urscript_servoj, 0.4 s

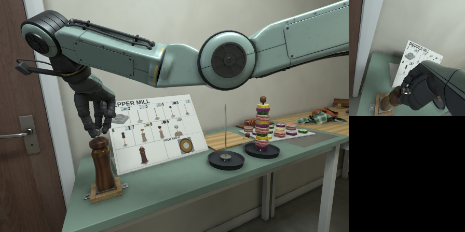R joints -20 69 40 -40 -110 84, 809 135 206, 0 0 -100, 21 -98 0, 15, tips 19 37 149, 31 71 150, 8 71 149, -14 52 67. Torso joints 588. Base. Camera 404 488 325, 40 -90 -19, -92 -39 -6
servoj([-0.3528, 1.2117, 0.7013, -0.6901, -1.9209, 1.4684])
rq_move(221)
set_thumb([0.019, 0.037, 0.149])
set_index([0.031, 0.071, 0.150])
set_middle([0.008, 0.071, 0.149])
set_ring([-0.014, 0.052, 0.067])
set_torso([0.588])
set_base([0.000, 0.000, 0.0000])

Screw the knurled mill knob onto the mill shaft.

servoj([-0.3524, 1.2086, 0.7051, -0.6882, -1.9190, 1.4643])
rq_move(253)
set_thumb([0.021, 0.053, 0.145])
set_index([0.030, 0.063, 0.147])
set_middle([0.007, 0.065, 0.146])
